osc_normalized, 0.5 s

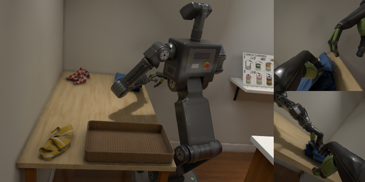R 401 10 73, 23 57 -79, 30 73 61, 52, tips 15 13 124, 21 80 126, 4 80 125, -13 81 122, -27 83 109. L 439 116 76, 58 -17 -79, -76 23 -61, 0, tips 16 -40 125, 21 -52 126, 7 -49 127, -13 -47 121, -28 -49 110. Base. Camera -1130 977 722, 81 -45 -38, -43 -89 13

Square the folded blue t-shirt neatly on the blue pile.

[0.000, 0.000, 0.000, 0.000, 0.000, 0.000, -0.09, 0.000, 0.000, 0.000, 0.000, 0.000, 0.000, 0.000, 0.000, 0.000, 0.000, 0.000, 0.000, 0.000, 0.000, 0.000, 0.022, 0.021, 0.103, -0.004, -0.004, -0.007, 1.00, 0.000, 0.000, 0.000, 0.000, 0.000, 0.000, 0.000, 0.000, 0.000, 0.000, 0.000, 0.000, 0.000, 0.000, 0.000, 0.000, 0.000, 0.000]
